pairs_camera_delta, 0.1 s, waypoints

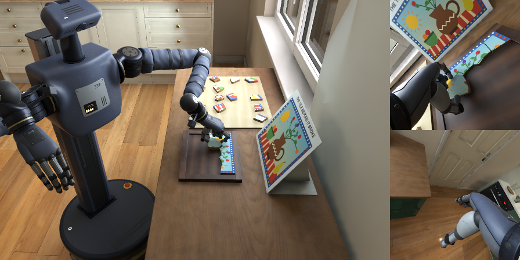R -358 108 814, 1 79 61, 77 39 -51, 96, tips 15 -12 123, 21 106 124, 4 106 125, -13 107 122, -28 104 102. L 83 55 1345, 2 77 64, -100 -3 7, 29, tips 16 -18 107, 16 -78 108, 6 -45 63, -10 -43 56, -22 -41 51. Base. Camera 891, -1 -79 -61

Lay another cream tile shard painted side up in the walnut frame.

R: position x=+0 y=-1 z=+1 | L: position x=+2 y=+1 z=+1 rotation rx=-0.2 ry=+0.0 rz=+0.0 grip=-15 thumb thumb_x=+0 thumb_y=-7 thumb_z=-2 index index_x=+1 index_y=+8 index_z=-2 middle middle_x=+0 middle_y=+0 middle_z=+0 ring ring_x=+0 ring_y=+0 ring_z=+0 little little_x=+1 little_y=+0 little_z=+2 | base forward=+0 left=+0 turn_left=+0.0
